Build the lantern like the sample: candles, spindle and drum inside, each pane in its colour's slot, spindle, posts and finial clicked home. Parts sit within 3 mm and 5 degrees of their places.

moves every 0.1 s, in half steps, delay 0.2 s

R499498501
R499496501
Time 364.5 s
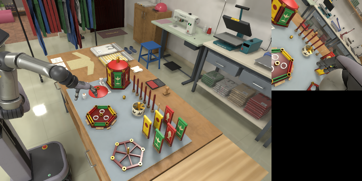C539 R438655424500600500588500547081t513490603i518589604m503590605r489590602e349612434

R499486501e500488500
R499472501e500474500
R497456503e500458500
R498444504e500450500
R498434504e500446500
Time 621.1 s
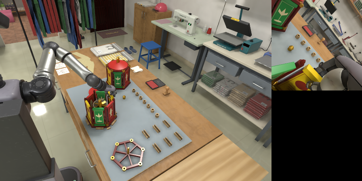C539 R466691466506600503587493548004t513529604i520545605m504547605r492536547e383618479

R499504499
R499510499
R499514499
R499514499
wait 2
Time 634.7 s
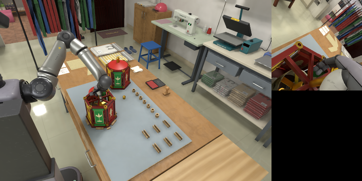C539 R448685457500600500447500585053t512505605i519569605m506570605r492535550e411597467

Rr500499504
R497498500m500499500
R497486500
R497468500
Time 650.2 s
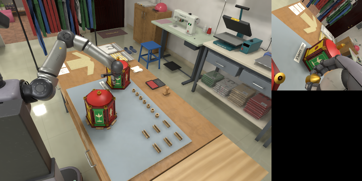C539 R468673482501600501480499598014t513526604i520553605m505554605r492536547e413595465

R413446387
R423474400
R445508426
R466532455497498503500
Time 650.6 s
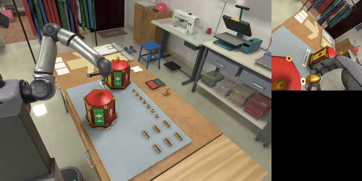C539 R454661463501600501480499598014t513526604i520553605m505554605r492536547e400585460

R484532480
R493522493
hold
hold
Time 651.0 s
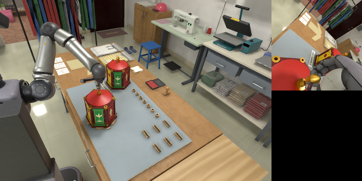C539 R449665456500600501479499598014t513526604i520553605m505554605r492536547e399584458

hold
hold
R499500499503500492500
R499502499508500485500
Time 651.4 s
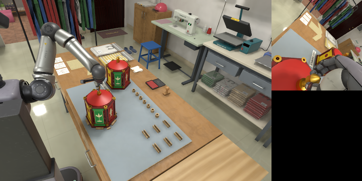C539 R449666455500600500479500598014t513526604i520553605m505554605r492536547e399584458

R497508497508500485500
R496516498506500489500
R499524499e516498496
R499528499
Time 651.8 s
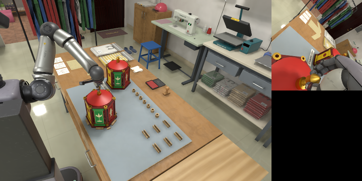C539 R449666455506600503479498598014t513526604i520553605m505554605r492536547e398584458

R497522500
R497512500
hold
Rt500517494
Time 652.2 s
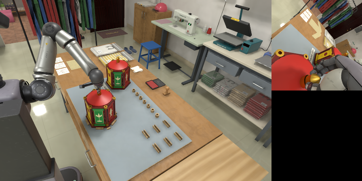C539 R449670455508600504479498598014t513526604i520553605m505554605r492536547e400584458

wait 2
Rt500509497i499496499m500495498
Rt501500500i500500501m500499500
R499498501t500499500i500502500m500501500
Rt500498500i500503500m500503500
Rt500497500i500504500m500504500
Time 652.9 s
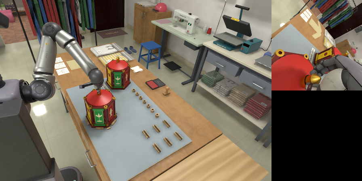C539 R449670455508600504479498598016t513525604i520553605m505554605r492536547e401584458

R499498499t500494500i500505500m500505500r500499502
Rr500499504
Rr500499504
Rr500499505
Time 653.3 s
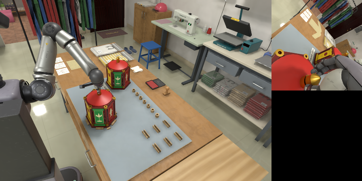C539 R449670455508600504479498598025t513521604i520558605m505559605r492535548e401584458

Ri500501500r500499504
Rr500499504
R497498500m501500500r500500502
R499492501499500501500
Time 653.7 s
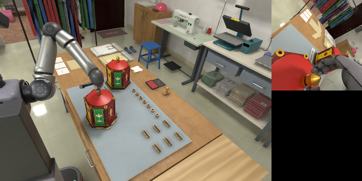C539 R449670455508600504479498598029t513518604i520560605m505560605r492534554e401584458

R499484501496500507500
R500476503494500511500
R500474503492500512500
R501478501494500511500
hold
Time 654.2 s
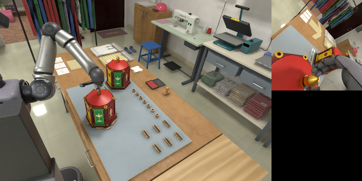C539 R449669455505600502479499598029t513518604i520560605m506560605r492534555e400584458

R499492499
hold
Rt500505500i500496500m500495500
hold
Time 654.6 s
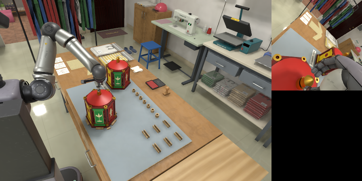C539 R449666456500600500479500598029t513518604i520560605m506560605r492534555e400584458

Rt500505500m500495500
Rt500504500i500496500m500495500
Rt500504500m500495500
Rt500504500i500496500m500495500
